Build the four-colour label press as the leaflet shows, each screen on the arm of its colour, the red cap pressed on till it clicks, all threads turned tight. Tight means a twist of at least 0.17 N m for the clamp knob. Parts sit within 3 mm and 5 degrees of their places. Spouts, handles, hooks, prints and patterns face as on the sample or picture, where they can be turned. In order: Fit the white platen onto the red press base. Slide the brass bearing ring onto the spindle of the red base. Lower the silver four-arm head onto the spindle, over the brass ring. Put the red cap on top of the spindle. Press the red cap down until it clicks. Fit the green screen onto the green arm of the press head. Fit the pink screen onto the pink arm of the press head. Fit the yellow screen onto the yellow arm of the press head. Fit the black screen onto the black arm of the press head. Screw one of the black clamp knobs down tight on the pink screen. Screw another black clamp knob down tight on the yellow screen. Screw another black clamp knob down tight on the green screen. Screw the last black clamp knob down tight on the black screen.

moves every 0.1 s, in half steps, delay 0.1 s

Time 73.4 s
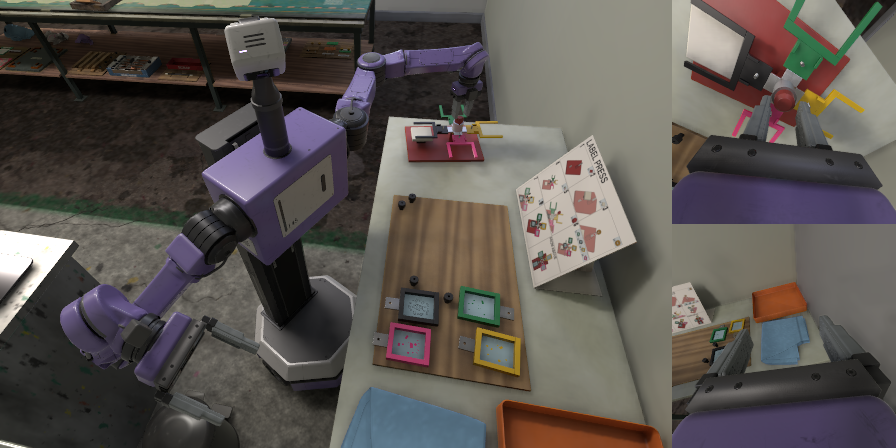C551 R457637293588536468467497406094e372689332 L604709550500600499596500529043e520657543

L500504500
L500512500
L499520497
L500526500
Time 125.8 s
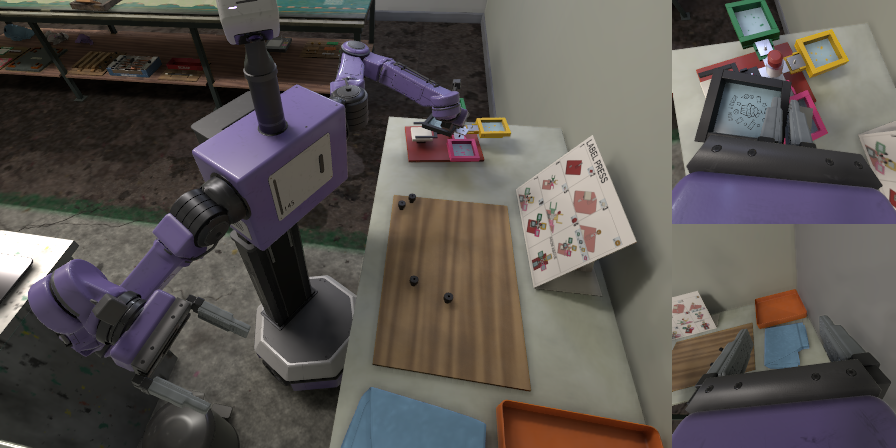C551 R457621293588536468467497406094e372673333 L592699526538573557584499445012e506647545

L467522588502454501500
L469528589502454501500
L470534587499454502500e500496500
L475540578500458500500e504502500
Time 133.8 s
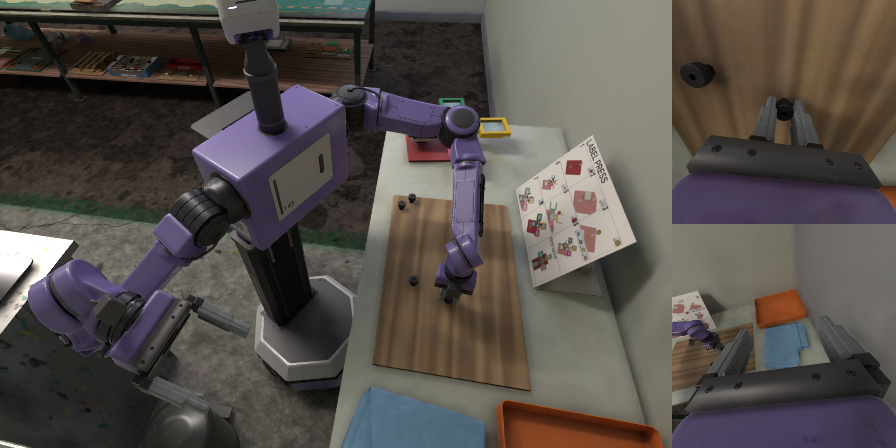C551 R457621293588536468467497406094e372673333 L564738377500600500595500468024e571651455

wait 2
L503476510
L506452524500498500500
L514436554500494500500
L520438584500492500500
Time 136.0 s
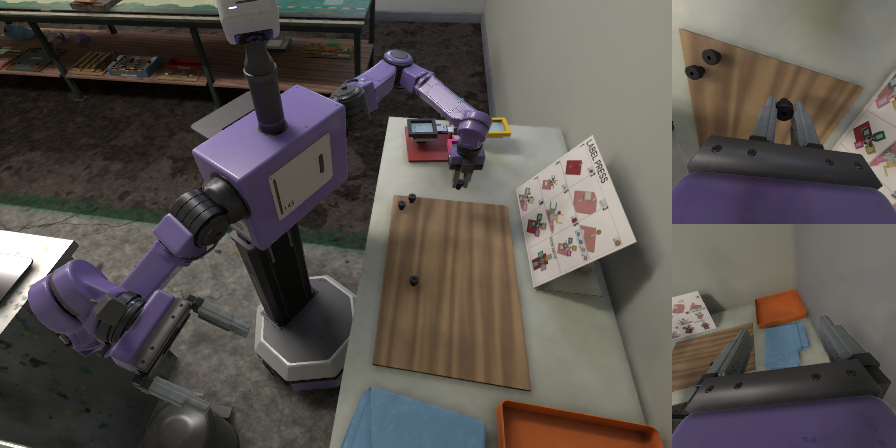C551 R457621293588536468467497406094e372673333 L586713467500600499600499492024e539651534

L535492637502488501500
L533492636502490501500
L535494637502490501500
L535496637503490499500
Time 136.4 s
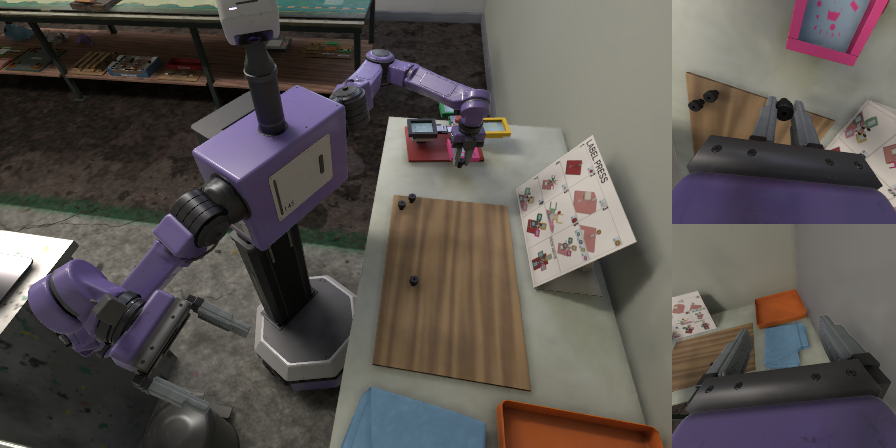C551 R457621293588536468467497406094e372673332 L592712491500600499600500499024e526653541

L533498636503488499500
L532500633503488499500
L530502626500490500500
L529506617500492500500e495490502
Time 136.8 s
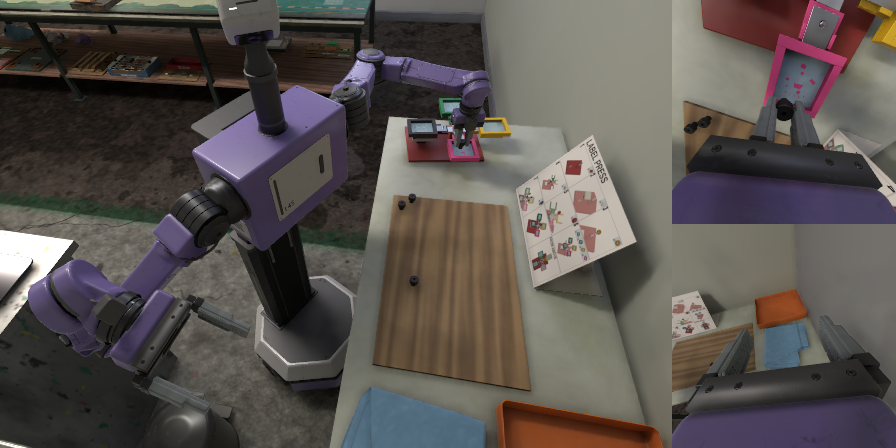C551 R457621293588536468467497406094e372673332 L597711514500600500600500506024e519653543

L526508603501492498500
L523510587503492499500
L517514568503494499500
L513520552
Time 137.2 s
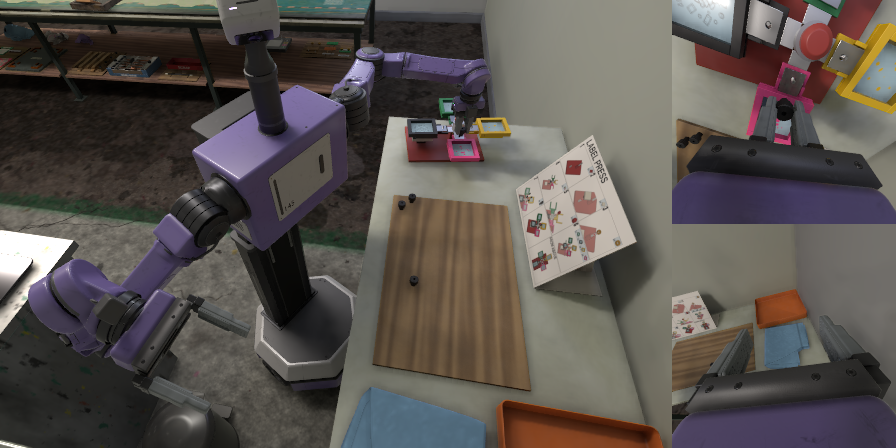C551 R457621293588536468467497406094e372673332 L602713531500600499599500510024e518652543

L508516531
hold
hold
hold
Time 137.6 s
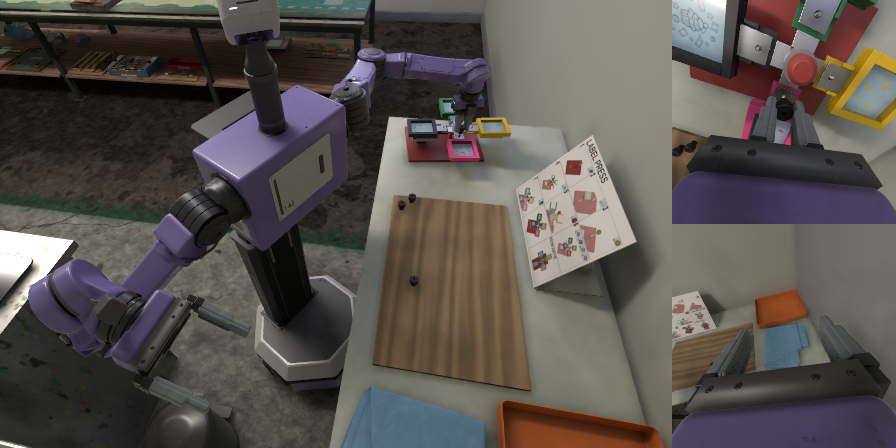C551 R457621293588536468467497406094e372673332 L603715537500600500599500511024e519652543

L500502500500498500500
L500506500
L500510500
L500512500
L500512500
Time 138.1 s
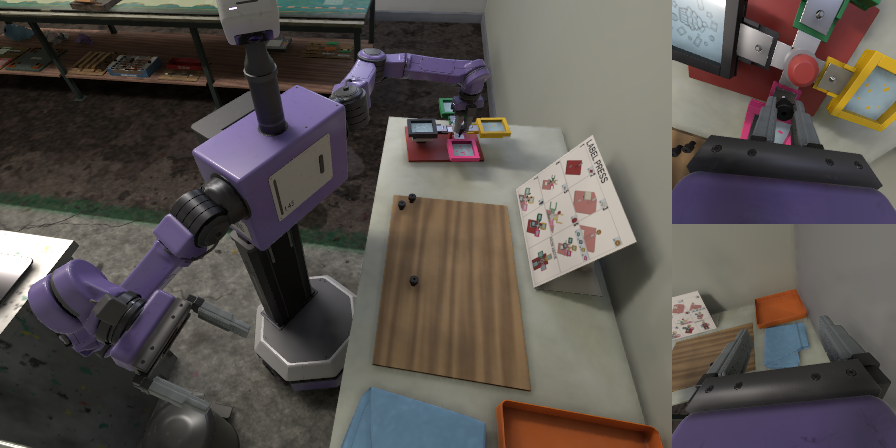C551 R457621293588536468467497406094e372673332 L603716537500600500599500512024e519652543

L500510500
L500510500
L500510500
L500508500
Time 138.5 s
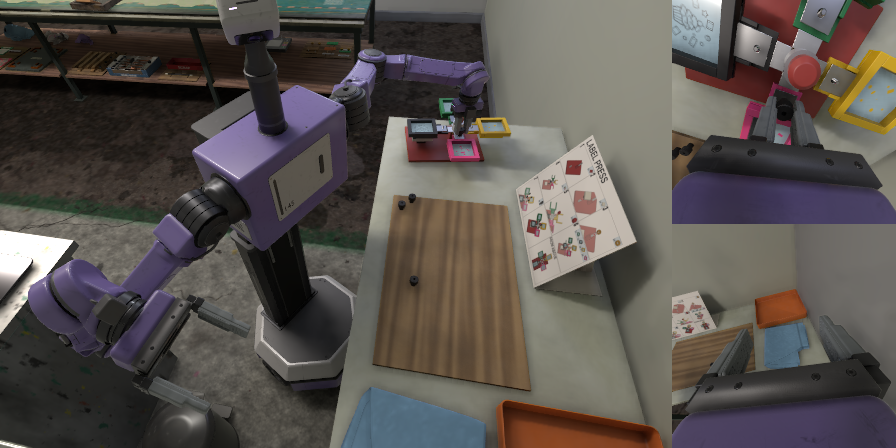C551 R457621293588536468467497406094e372673332 L603718537500600500599500512024e519653542

hold
hold
L499502502500542500500
L499502502500586500500
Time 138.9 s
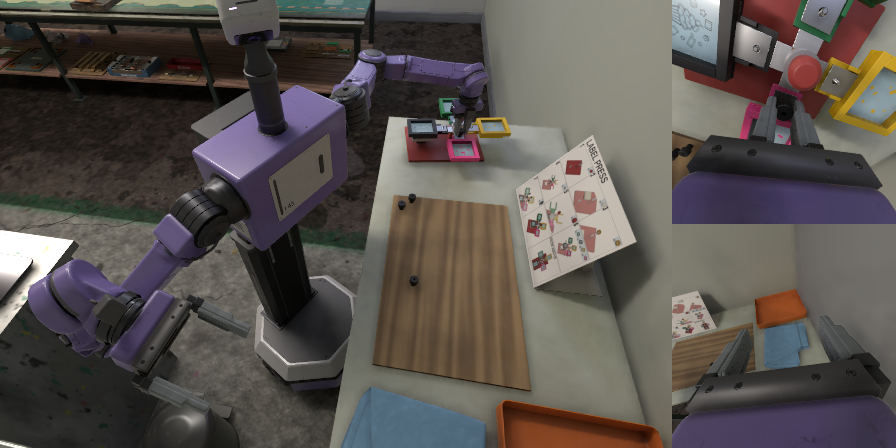C551 R457621293588536468467497406094e372673332 L603719537500600500599500511024e520653542

L499502502500618500500
L500502500500624500500
L500502500500624500500
L500502500500626500500
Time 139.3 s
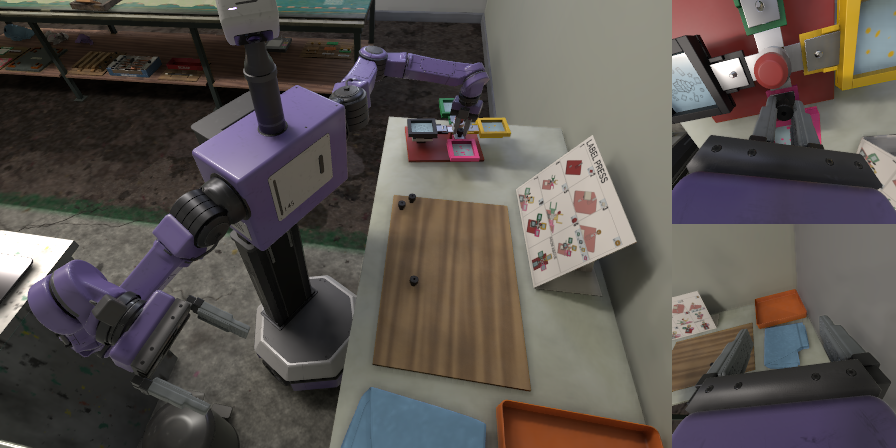C551 R457621293588536468467497406094e372673332 L603719537500600500585500447024e520651543

L500500500500626500500
L502500501500626500500e504478500
L502500501500626500500
L502500501500626500500
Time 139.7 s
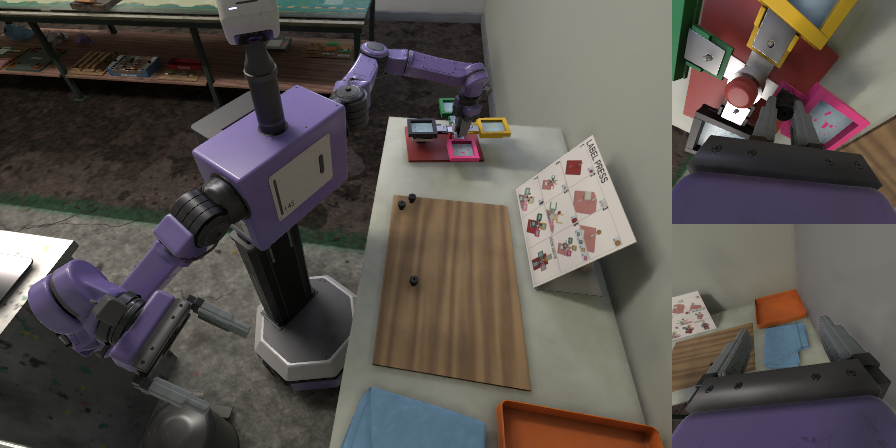C551 R457621293588536468467497406094e372673332 L603719537500600500524500403024e521648543

L500500500500626500500
L500500500500626500500
L500500500500624500500
L500500500500624500500
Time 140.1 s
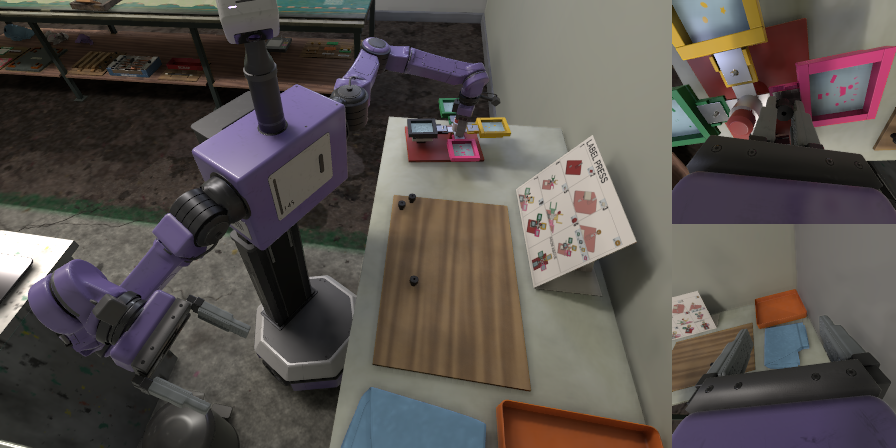C551 R457621293588536468467497406094e372673333 L603719537500600500450500413024e521645542

L500500500500626500500
L500500500500626500500e505484498
L500500500500626500500
L500500500500626500500
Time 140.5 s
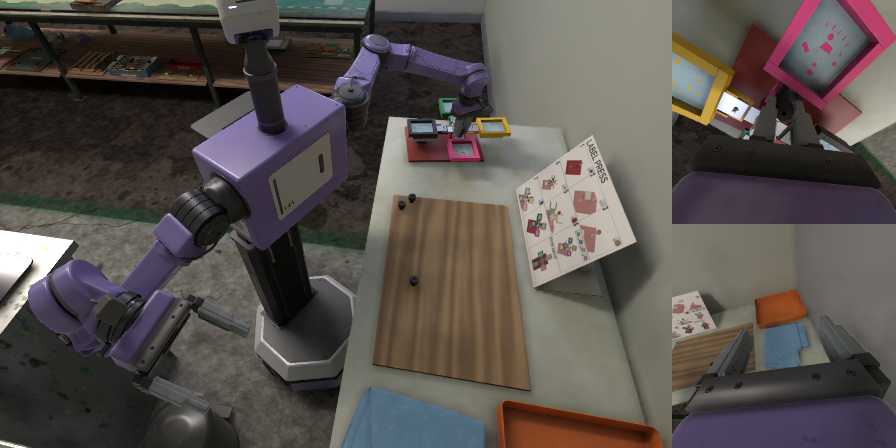C551 R457621293588536468467497406094e372673333 L603719537500600500404500472024e522643542

L498500499500626500500
L498500499500626500500
L498500499500624500500
L500500500500618500500e508482496
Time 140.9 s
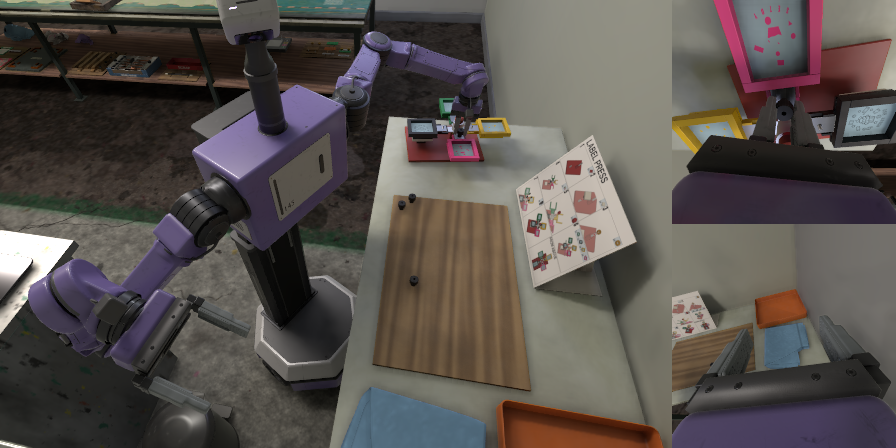C551 R457621293588536468467497406094e372673332 L603719537500600500411500546024e522641542

L500500500500582500500
L500500500500542500500
hold
hold
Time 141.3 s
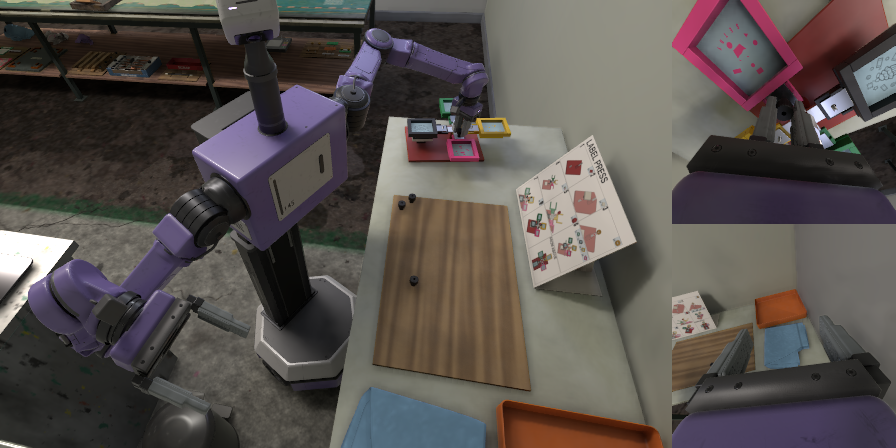C551 R457621293588536468467497406094e372673332 L603719537500600500441500580024e523638542

L500500500500502500500
hold
hold
L500500500500500500510
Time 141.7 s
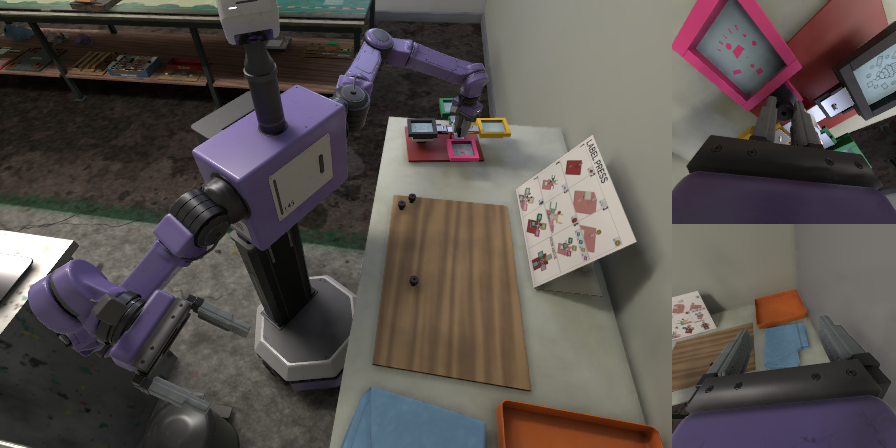C551 R457621293588536468467497406094e372673332 L603719537500600500441500581024e523638542

L500500500500500500507
hold
hold
L500500500500492500500
L500500500500454500500
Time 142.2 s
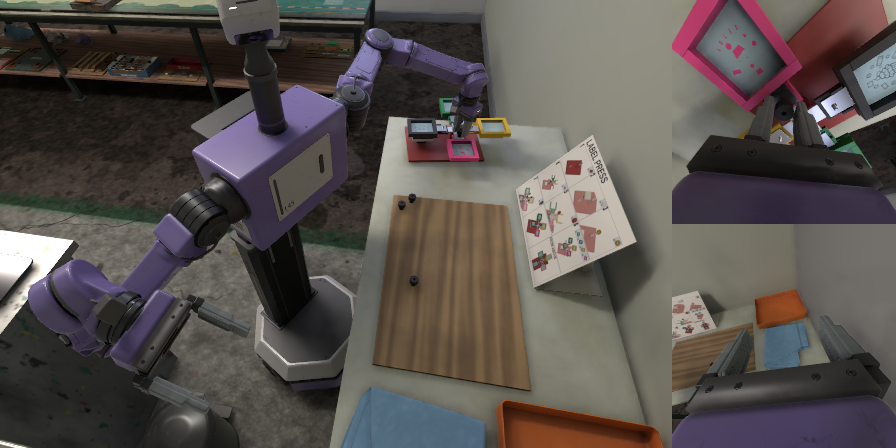C551 R457621293588536468467497406094e372673332 L603719537500600500442500581031e523638542

L500500500500408500500
L500500500499376502500
L500498500499366502500
L500500500500364500500
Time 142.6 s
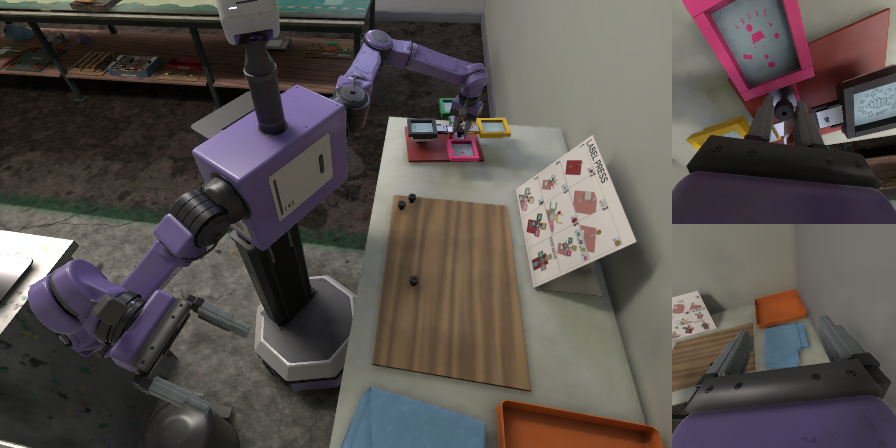C551 R457621293588536468467497406094e372673332 L603719537500600500413500549031e523640542

L501498498500362500500
L500500500500362500500
L500500500500362500500e497512501
L500500500500364500500
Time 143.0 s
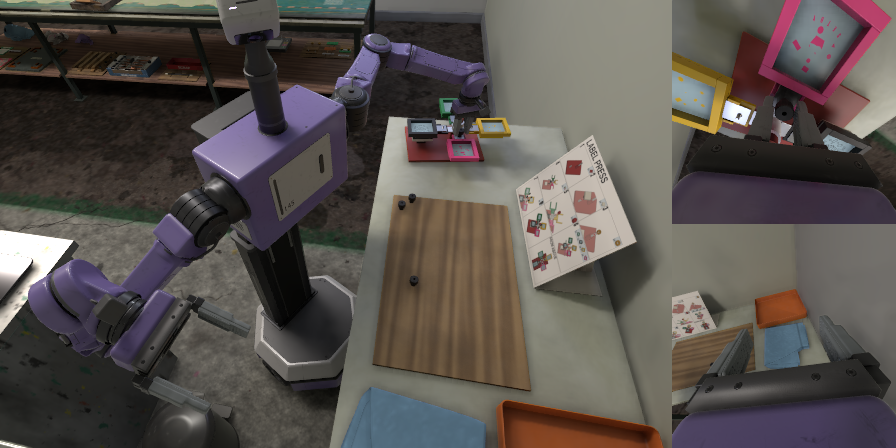C551 R457621293588536468467497406094e372673332 L603719537500600500405499468031e522642542

L500498500500362500500
L500498500500362500500
L499500502500362500500
L500500500500364500500e497510501
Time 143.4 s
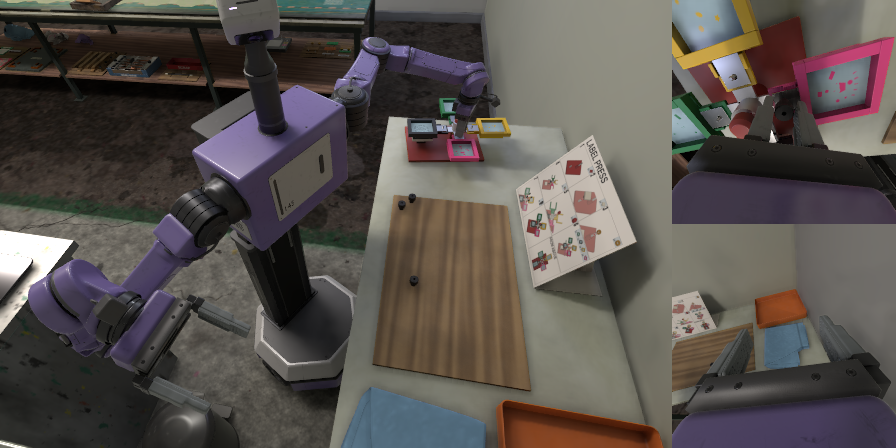C551 R457621293588536468467497406094e372673332 L603719537500600500460499408031e521645542

L500500500500364500500
L500498500500364500500
L500498500500362500500
L500500500500362500500
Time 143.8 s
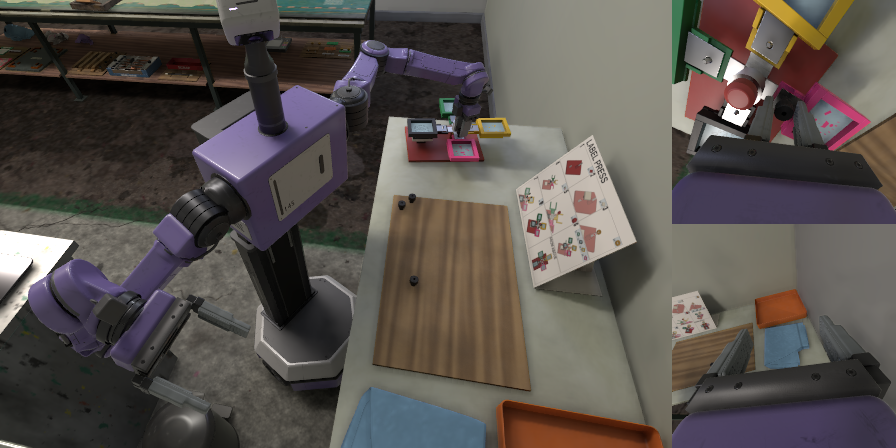C551 R457621293588536468467497406094e372673332 L603719537500600499541499409031e521647543

L500500500500362500500
L500500500500362500500
L498500499499362502500
L498500499499364502500
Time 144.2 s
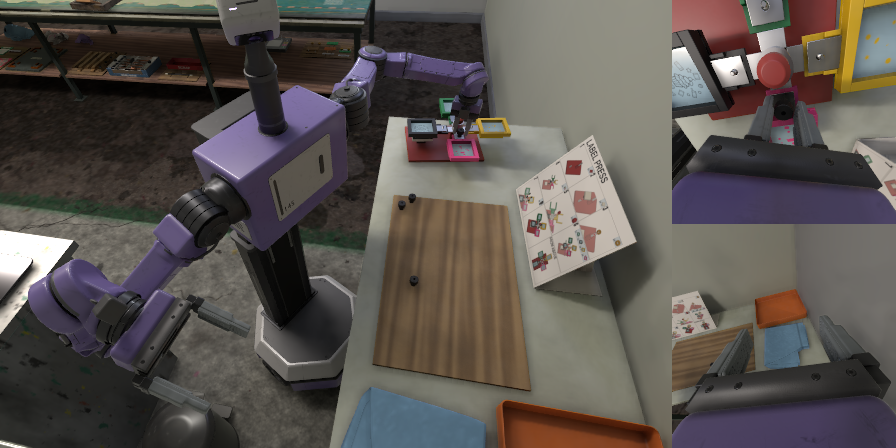C551 R457621293588536468467497406094e372673332 L603719537501600500595499469031e520651543

L500498500500370500500e501516498
L500500500500410500500
L500500500500454500500
hold
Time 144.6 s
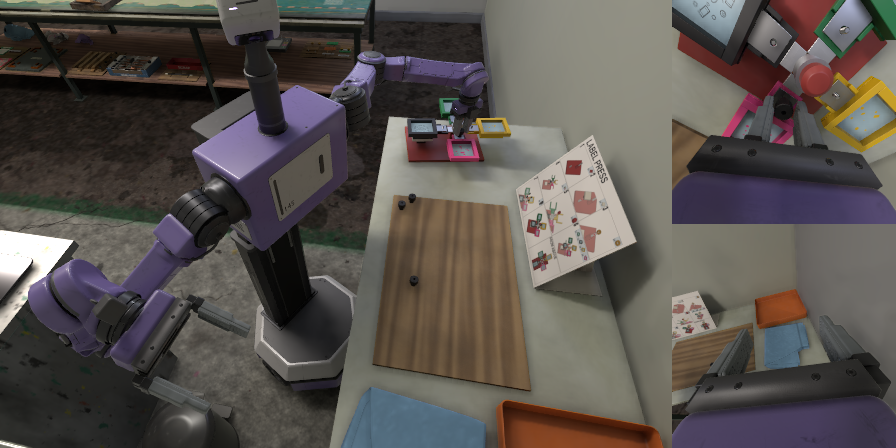C551 R457621293588536468467497406094e372673332 L603719537501600500590499543031e519655542

L500498500500498500490
hold
L500500500500508500495
L500500500500546500500
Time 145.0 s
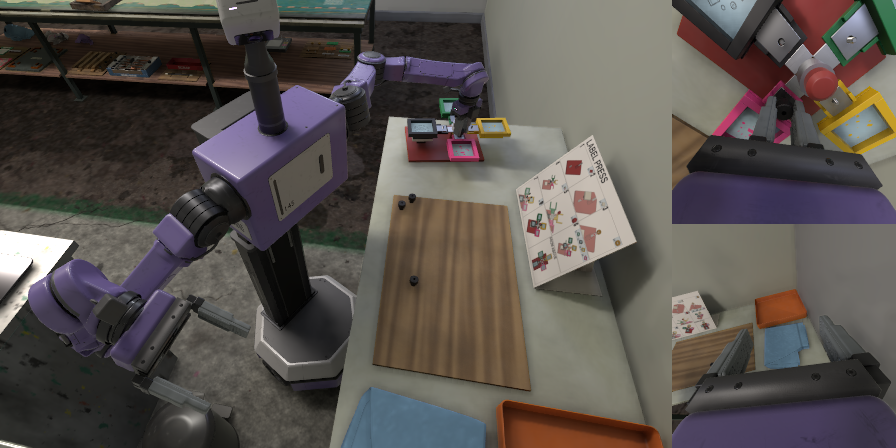C551 R457621293588536468467497406094e372673332 L603719537500600500587500549024e519655542

L500500500500590500500
L500498500500624500500
L500498500500634500500
L500498500500638500500
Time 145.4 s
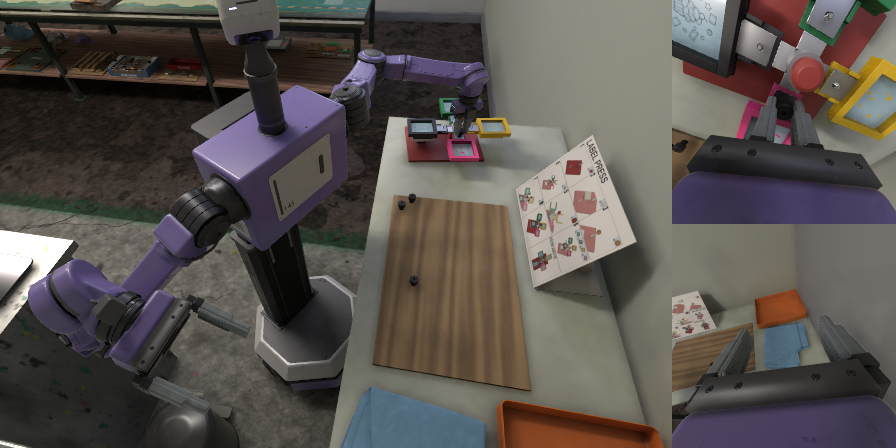C551 R457621293588536468467497406094e372673332 L603719537500600500600500508024e519653543

L500498500500638500500
L500498500501638498500
L500498500501636498500
L500498500501636498500e506476500
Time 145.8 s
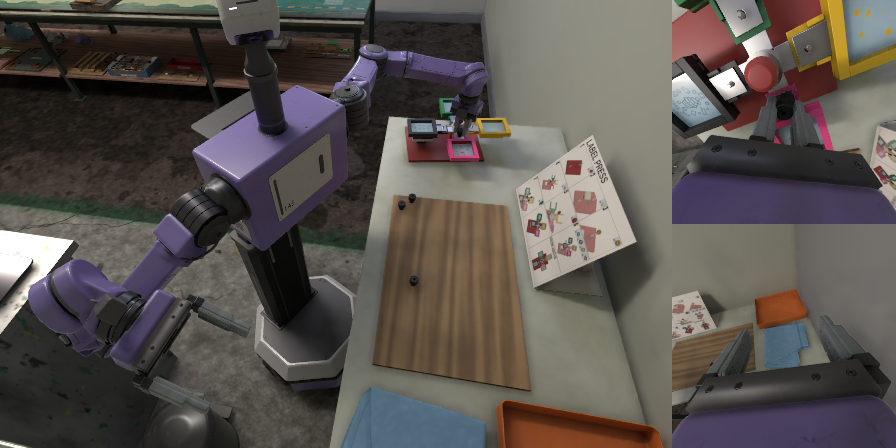C551 R457621293588536468467497406094e372673332 L603719537500600499572500431024e520649543

L500498500500638500500
L500498500500638500500
L500500500500638500500
L500498500500638500500
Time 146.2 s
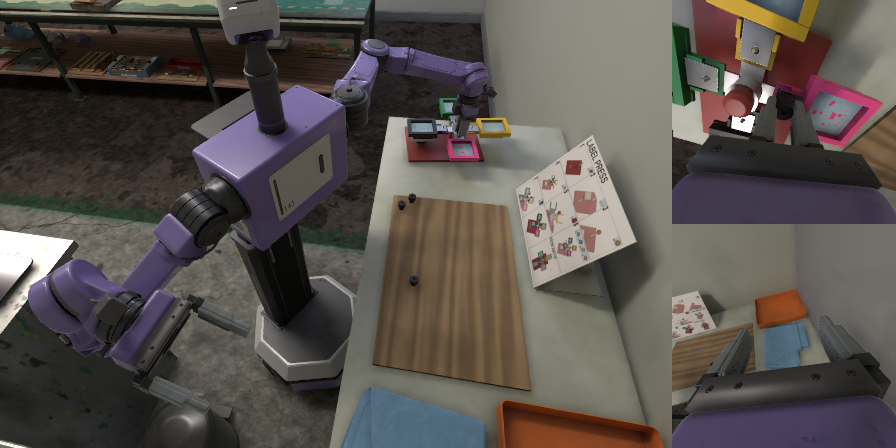C551 R457621293588536468467497406094e372673332 L603719537500600499498499400024e521646543

L500498500500638500500
L500498500500636500500
L500498500500636500500
L500498500500638500500e505482498
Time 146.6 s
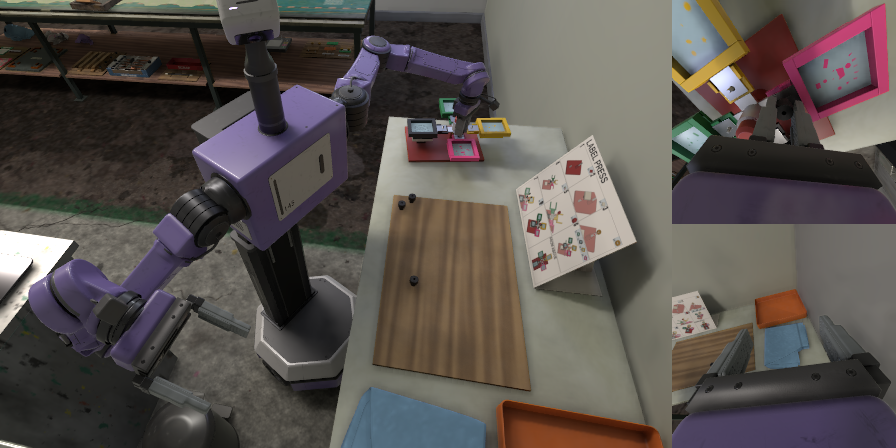C551 R457621293588536468467497406094e372673332 L603719537499600500424499435024e522643542

L500498500500638500500
L500498500500638500500
L498498499500636500500
L498498499500638500500
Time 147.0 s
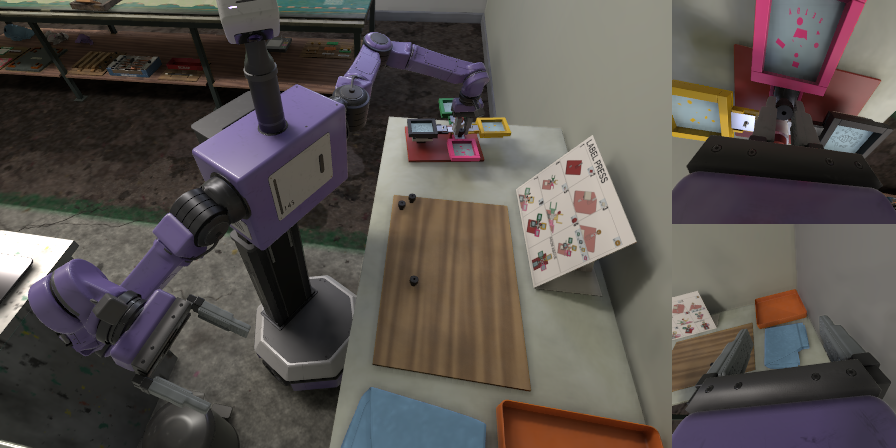C551 R457621293588536468467497406094e372673333 L603719537500600500401500512024e523641542

L498498499500630500500
L498498499500592500500e505488498
hold
hold
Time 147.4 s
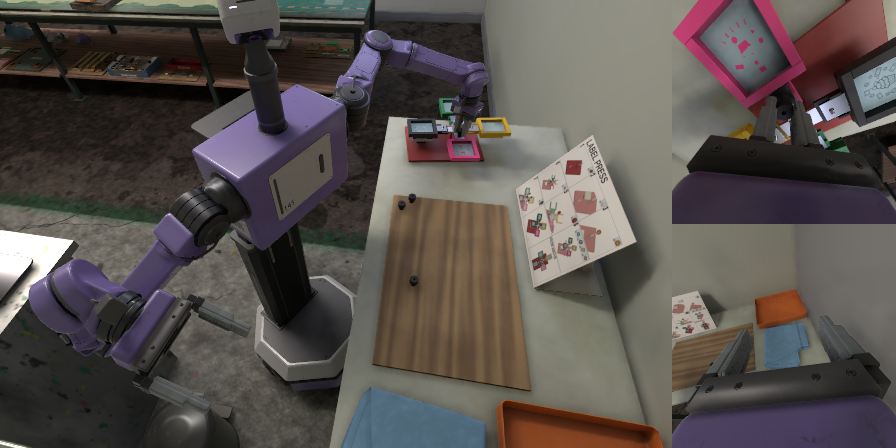C551 R457621293588536468467497406094e372673333 L603719537500600500437500577024e523639542

L500498500500502500500
hold
hold
L500498500500500500510
L500498500500500500507
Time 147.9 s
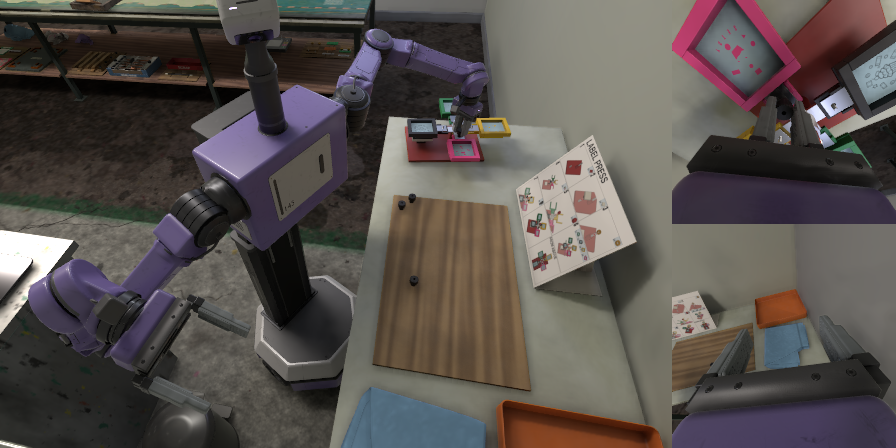C551 R457621293588536468467497406094e372673332 L603719537500600500441500581024e523638542

hold
hold
L500500500502492501500
L500500500502454501500
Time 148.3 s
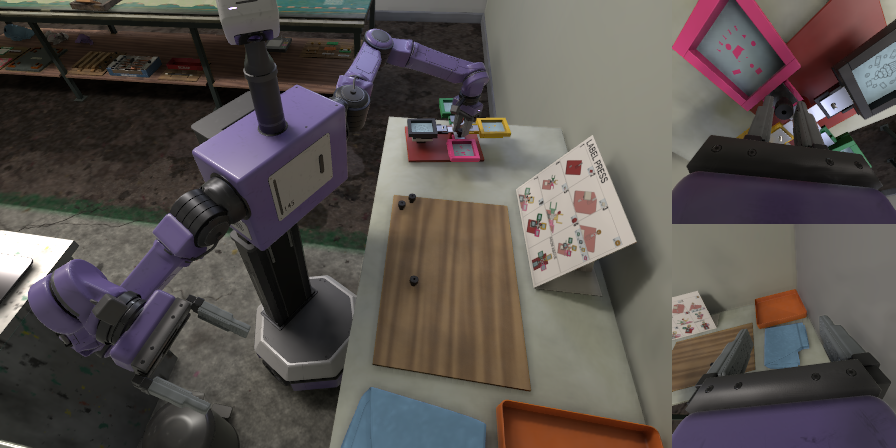C551 R457621293588536468467497406094e372673332 L603719537500600500441500581031e523638542

L500500500500410500500
L500500500500376500500
L500500500500364500500
L500500500500362500500e497508501
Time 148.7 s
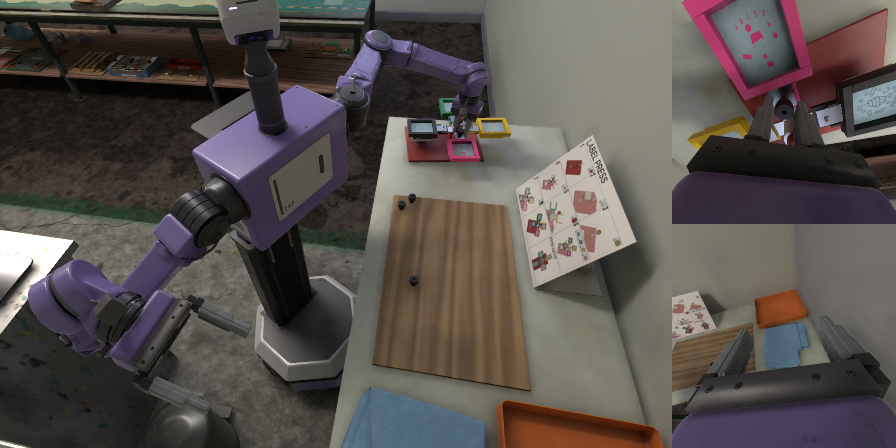C551 R457621293588536468467497406094e372673332 L603719537500600500413500549031e523640542

L500500500500364500500
L500500500500364500500
L500500500500362500500
L500500500500362500500
